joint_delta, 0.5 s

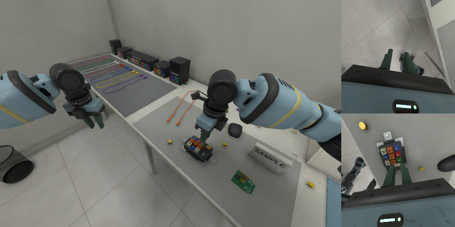R joints 110 33 -75 106 85 -101 25, 490 -130 84, -1 1 -100, 73 -69 -1, 17. L joints 110 50 -73 94 84 -99 43, 549 304 80, -1 0 -100, 0 -100 0, 30. Torso joints 351. Base. Head 0 43. Camera 216 0 455, 73 0 -68, 0 -100 0

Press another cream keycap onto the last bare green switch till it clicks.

R501490499482496501497499 B500500500 E500500
